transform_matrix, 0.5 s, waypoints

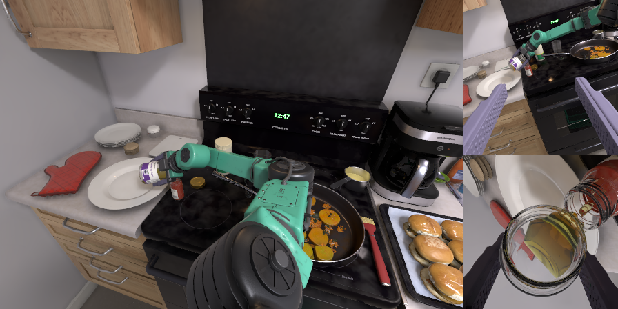R 425 -630 1031, 77 -27 -58, -29 66 -69, 69. L 424 82 1297, -27 -95 -18, -94 30 -15, 80. Camera 67 -89 1510, 13 -82 -56, -99 -16 0
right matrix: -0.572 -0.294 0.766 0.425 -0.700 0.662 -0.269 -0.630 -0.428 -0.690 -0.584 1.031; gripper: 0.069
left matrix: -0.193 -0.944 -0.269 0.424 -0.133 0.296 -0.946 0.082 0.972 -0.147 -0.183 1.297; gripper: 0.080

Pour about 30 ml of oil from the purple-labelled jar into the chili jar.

right matrix: -0.571 -0.292 0.768 0.425 -0.700 0.662 -0.269 -0.629 -0.429 -0.691 -0.582 1.032; gripper: 0.059
left matrix: -0.194 -0.943 -0.269 0.423 -0.132 0.297 -0.946 0.083 0.972 -0.147 -0.182 1.297
